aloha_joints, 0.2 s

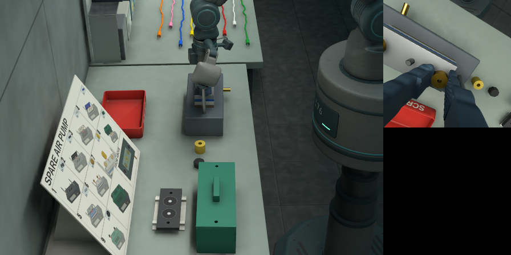R joints 12 30 117 0 33 -5, 498 -97 131, 1 0 -100, 11 99 0, 23. Torso joints 264. Camera 965 1348 1146, -22 -77 -60, -95 30 -2
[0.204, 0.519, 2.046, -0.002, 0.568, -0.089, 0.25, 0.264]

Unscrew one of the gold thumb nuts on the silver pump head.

[0.208, 0.514, 2.052, -0.008, 0.577, -0.619, 0.00, 0.264]
